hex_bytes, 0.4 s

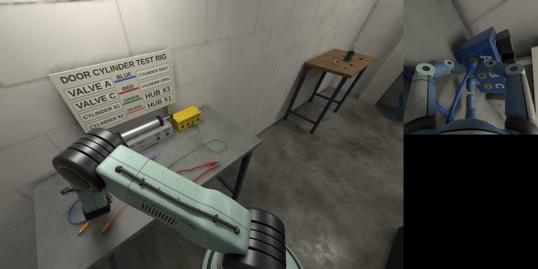R -516 661 432, -60 35 72, 55 -48 69, 23, tips 0 -20 133, 16 9 132, -17 10 132. Base. Camera 704, 0 68 73, 100 0 0

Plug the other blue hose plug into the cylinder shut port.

8648406F5800800800CF180081B7F97DF7F18028117F98017FC801802
